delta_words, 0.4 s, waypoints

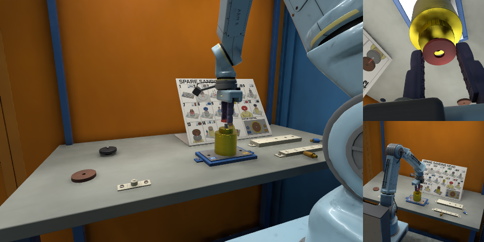R 140 98 592, 0 100 0, 14 0 -99, 34. Camera 229, 0 18 98, 100 1 0

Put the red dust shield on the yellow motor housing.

R left 1 down 6 away 1 close 34
